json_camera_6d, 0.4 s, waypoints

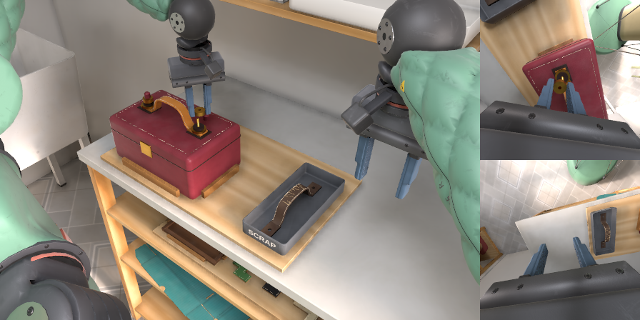R 196 26 598, 1 78 63, -77 -40 50, 50. L -90 -113 958, 1 78 63, -96 18 -21, 25. Camera 708, -1 -78 -63
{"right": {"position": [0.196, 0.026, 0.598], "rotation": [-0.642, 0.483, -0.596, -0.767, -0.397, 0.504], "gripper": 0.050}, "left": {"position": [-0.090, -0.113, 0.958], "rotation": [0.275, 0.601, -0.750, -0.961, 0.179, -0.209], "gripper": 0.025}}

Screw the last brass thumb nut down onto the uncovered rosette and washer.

{"right": {"position": [0.196, 0.025, 0.598], "rotation": [-0.642, 0.483, -0.596, -0.767, -0.397, 0.504], "gripper": 0.050}, "left": {"position": [-0.095, -0.111, 0.956], "rotation": [0.405, 0.571, -0.714, -0.914, 0.259, -0.312], "gripper": 0.000}}
